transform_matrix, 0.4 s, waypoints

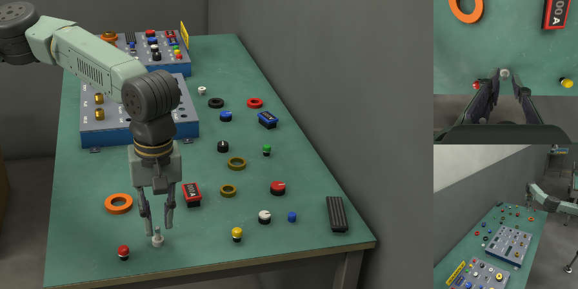R 701 -343 55, 0 0 -100, 95 -30 0, 24. Base. Camera 423 -1030 664, 43 74 -52, 87 -50 1
matrix: 0.299 0.954 -0.001 0.701 0.954 -0.299 0.002 -0.343 0.002 -0.002 -1.000 0.055; gripper: 0.024
base: 0.000 0.000 0.000

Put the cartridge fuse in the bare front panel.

matrix: 0.307 0.952 0.000 0.701 0.952 -0.307 -0.002 -0.343 -0.002 0.001 -1.000 0.047
